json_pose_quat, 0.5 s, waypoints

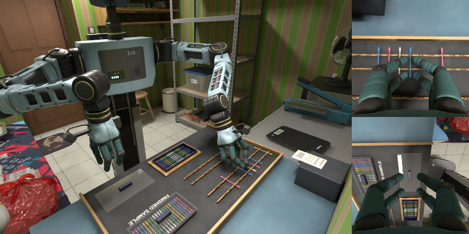R 490 -191 145, 0 0 -100, -98 -21 0, 26, tips 19 -21 131, 19 21 131, -19 21 131, -19 -21 131. L 620 206 45, 49 11 -86, 21 -98 0, 8, tips 19 12 131, 19 -12 131, -19 -13 131, -19 13 131. Base. Camera 986 -249 492, -78 45 -43, 51 86 -4
{"right": {"position": [0.490, -0.191, 0.145], "rotation": [0.001, 0.777, -0.629, -0.001], "gripper": 0.026, "thumb": [0.019, -0.021, 0.131], "index": [0.019, 0.021, 0.131], "middle": [-0.019, 0.021, 0.131], "ring": [-0.019, -0.021, 0.131]}, "left": {"position": [0.620, 0.206, 0.045], "rotation": [0.027, -0.960, -0.104, -0.260], "gripper": 0.008, "thumb": [0.019, 0.012, 0.131], "index": [0.019, -0.012, 0.131], "middle": [-0.019, -0.013, 0.131], "ring": [-0.019, 0.013, 0.131]}, "base": [0.000, 0.000, 0.000]}

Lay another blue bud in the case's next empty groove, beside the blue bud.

{"left": {"position": [0.620, 0.206, 0.037], "rotation": [0.028, -0.961, -0.104, -0.254], "gripper": 0.000, "thumb": [0.019, 0.004, 0.131], "index": [0.019, -0.005, 0.131], "middle": [-0.019, -0.006, 0.131], "ring": [-0.019, 0.005, 0.131]}}
